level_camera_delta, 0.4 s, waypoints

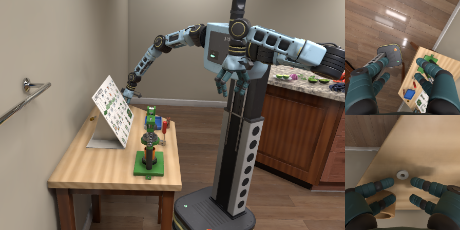R -297 686 1736, -35 94 -3, 8 0 -100, 26, tips 19 -21 109, 19 21 109, -19 21 109, -19 -21 109. L 235 289 948, 1 100 0, -93 1 -37, 54, tips 18 35 131, 19 -35 131, -19 -36 131, -19 35 131. Base. Camera 1455, 2 39 92, 100 -6 0

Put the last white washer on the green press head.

R500511499500500500500t500500500i500500500m500500500r500500500 L500500499500500501500i500500500m500501500r500500500 B500499500
